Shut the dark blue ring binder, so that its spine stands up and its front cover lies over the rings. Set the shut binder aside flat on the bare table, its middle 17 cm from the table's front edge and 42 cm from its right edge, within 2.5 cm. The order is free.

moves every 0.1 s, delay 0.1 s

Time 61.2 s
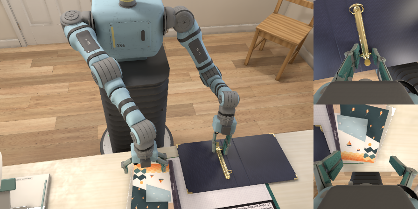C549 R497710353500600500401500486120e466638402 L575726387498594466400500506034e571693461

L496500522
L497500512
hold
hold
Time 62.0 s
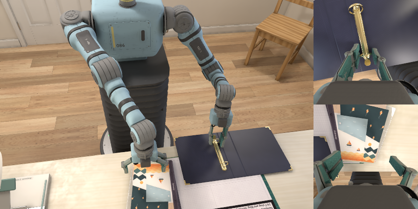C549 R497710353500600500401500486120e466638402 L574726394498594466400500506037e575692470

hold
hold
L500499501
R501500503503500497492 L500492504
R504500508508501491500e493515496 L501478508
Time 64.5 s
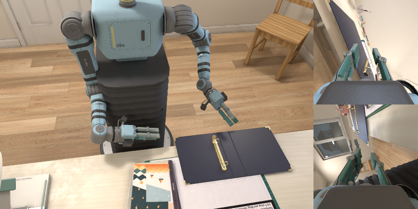C549 R506724400596524517474596511027e441703449 L595720421547502412472405484038e565685521

R504518509494500485500 L514525505488475513496
R504517505493499487500 L513525503488476512500
R503512502495499492500 L509519500492482509500
L504509500497491505500
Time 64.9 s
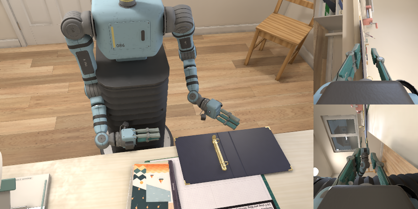C549 R508732405599502515498600502027e439703448 L601731423576498435496400497030e548698509

R500501501499500500500
hold
hold
hold
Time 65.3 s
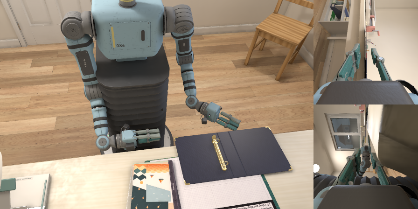C549 R508733405599499516501600500027e439703446 L602733423581500442500400500030e546700506

L502499488500500500494
L504499477500500500488
L504500474
L503500476500501500482
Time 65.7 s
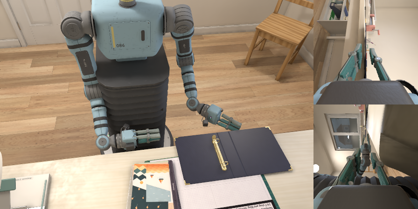C549 R508733405599500516500600500027e439703446 L603733418581500442500400500018e547701502

L502500486
hold
hold
L499499501501500499500
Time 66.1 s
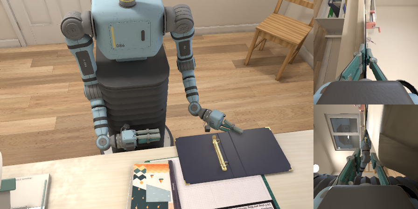C549 R508733405599500516500600500027e439703446 L604733411581500441500400500002e547703496

L499495501502500493500
L498490502502500485500
L495485504503498477500
L492482506504497472500
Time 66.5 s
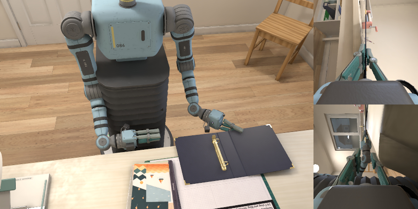C549 R508733405599500516500600500027e439703446 L604731412581492441488401498002e546703495

L486481510506496469500
L481480512506495467500
L475480515507493465500
L472482516508492466500
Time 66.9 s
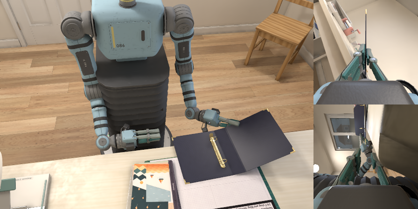C549 R508733405599500516500600500027e439703446 L598723416573461444446417488002e544704491

L468483518509492466500
R500500500500500500497 L465485518510491466500
L461487518511490466500
L460488516512490467500
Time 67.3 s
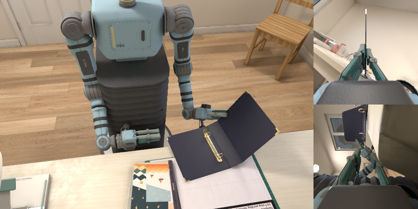C549 R508733405599500516500600500025e439703446 L584716423553437444416456470002e542705491

L459490515513491467500
L458492513515491468500
L458495511516491469500
L458497509517491469500
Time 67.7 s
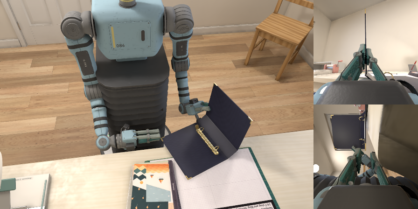C549 R508733405599500516500600500024e439703446 L566712430529429436412507452002e540703499

L460499506518493470500
L463502504520493471500
L466504502521494471500
R500499500500500500490 L470506500521495471500
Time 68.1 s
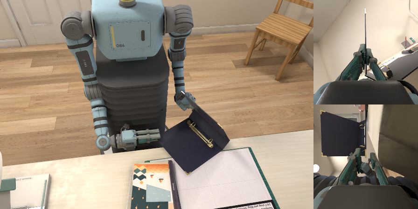C549 R508733405599500516500600500024e439703446 L548712432509441419433556451002e535697514

L475508498522496472500
R500500500 L480509496522497473500
L485510495522499474500
R500500500500500500485 L489511495522500474500
